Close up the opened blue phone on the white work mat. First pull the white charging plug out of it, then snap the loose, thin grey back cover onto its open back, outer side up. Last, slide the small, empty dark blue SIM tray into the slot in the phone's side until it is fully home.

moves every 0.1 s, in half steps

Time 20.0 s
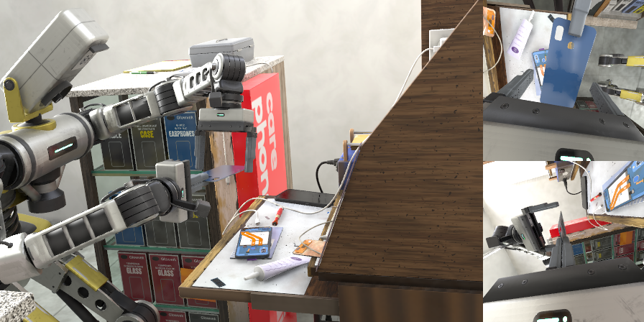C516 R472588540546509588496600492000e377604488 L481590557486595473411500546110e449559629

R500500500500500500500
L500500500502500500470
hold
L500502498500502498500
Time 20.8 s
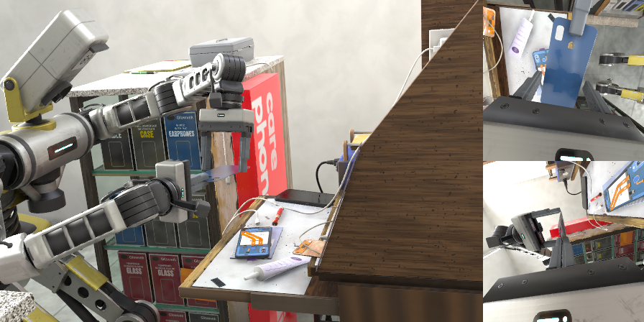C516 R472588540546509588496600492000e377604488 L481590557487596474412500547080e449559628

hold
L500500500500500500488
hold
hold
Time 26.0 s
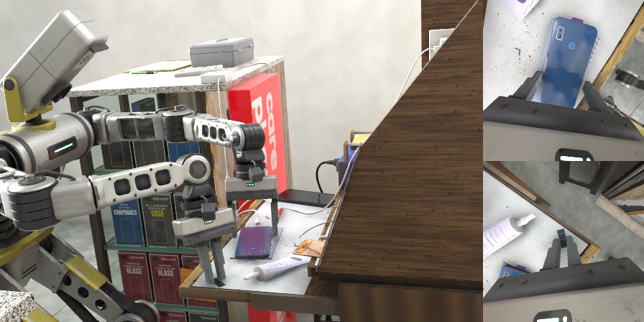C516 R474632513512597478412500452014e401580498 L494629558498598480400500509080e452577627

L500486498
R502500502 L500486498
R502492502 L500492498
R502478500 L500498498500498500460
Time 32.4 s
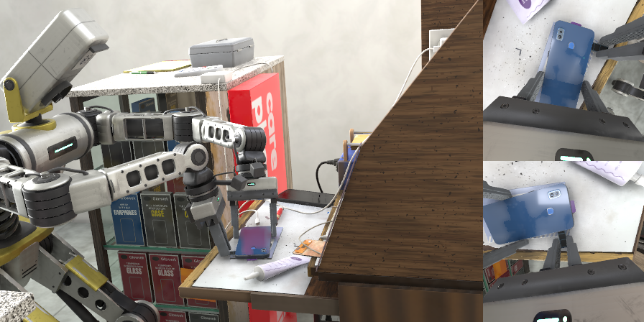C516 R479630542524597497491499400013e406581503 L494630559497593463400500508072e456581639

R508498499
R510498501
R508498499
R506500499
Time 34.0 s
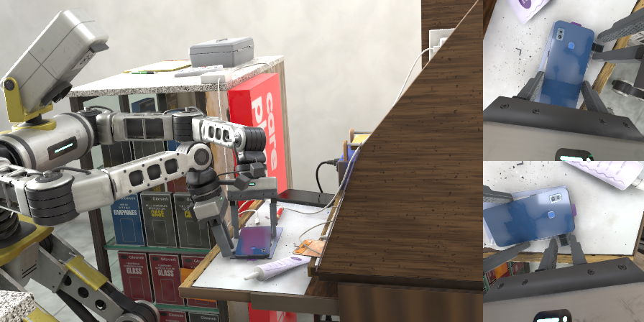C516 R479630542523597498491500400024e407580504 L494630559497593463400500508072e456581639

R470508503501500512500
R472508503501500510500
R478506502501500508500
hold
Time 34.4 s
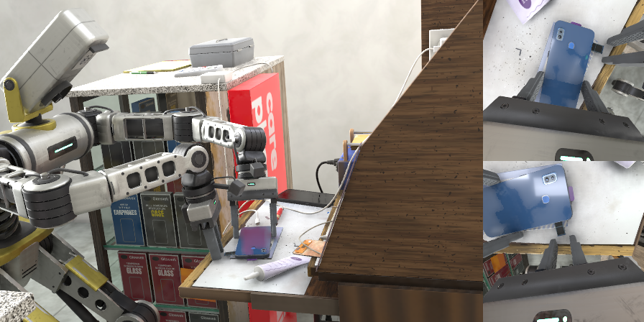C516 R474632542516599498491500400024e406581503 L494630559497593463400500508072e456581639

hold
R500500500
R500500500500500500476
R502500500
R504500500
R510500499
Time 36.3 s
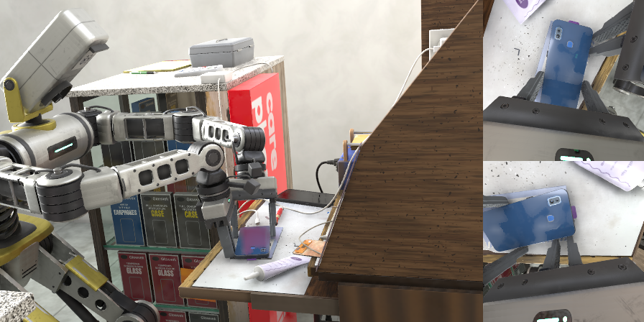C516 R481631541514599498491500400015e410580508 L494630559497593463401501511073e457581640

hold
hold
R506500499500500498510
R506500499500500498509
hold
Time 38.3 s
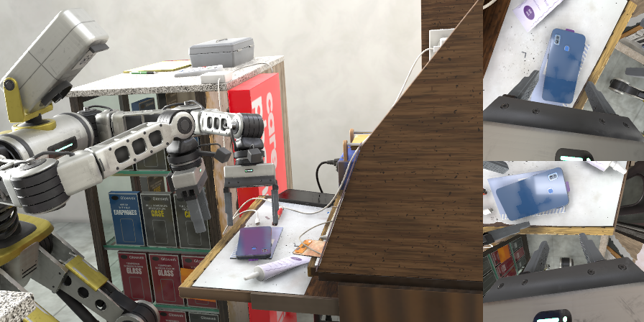C516 R468614543515599499491500400060e403573501 L493620559497593463400500508090e456577640

L490428503
R500500500 L492448503
L496472502
hold
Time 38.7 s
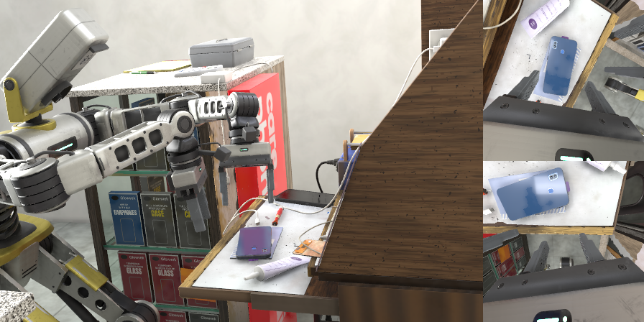C516 R468614543515599499491500400060e403573501 L492610559497593463400500508090e456571640

hold
hold
hold
hold
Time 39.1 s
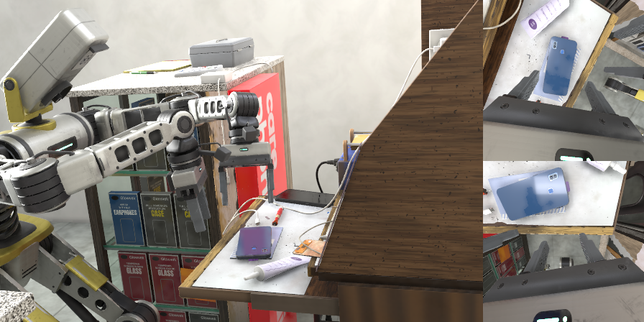C516 R468614543515599499491500400060e403573501 L492610559497593463400500508090e456571640

hold
hold
hold
hold
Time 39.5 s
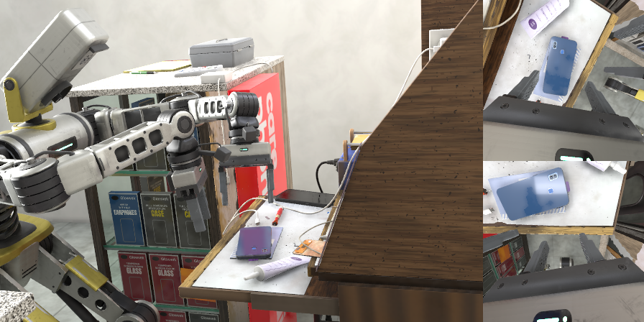C516 R468614543515599499491500400060e403573501 L492610559497593463400500508090e456571640

done
